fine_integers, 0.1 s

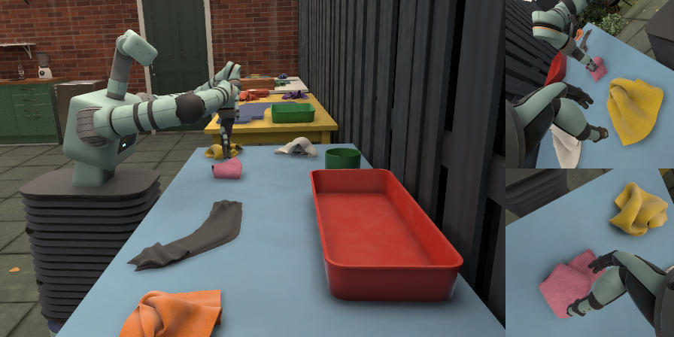R 508 -42 81, 11 -69 -71, -10 71 -70, 73, tips 13 -3 105, 18 83 106, 3 82 106. L 511 254 152, 0 0 -100, -21 98 0, 50, tips 13 -8 105, 18 -71 105, 3 -71 105. Base. Camera 684 -1428 425, -6 96 -29, 100 5 -4
50790,-4178,8065,-2142,28388,-11604,7301,1265,-312,10457,1812,8263,10577,307,8234,10581,51119,25392,15224,-3360,31205,12,4977,1262,-823,10470,1768,-7054,10536,344,-7066,10523,0,0,0

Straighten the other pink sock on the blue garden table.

50891,-4377,8795,-2108,29256,-9803,8060,1266,-1096,10345,1812,8963,10477,310,8950,10568,51133,25411,15208,-3362,31206,32,4966,1286,-821,10492,1766,-7073,10536,348,-7033,10520,-1,19,0
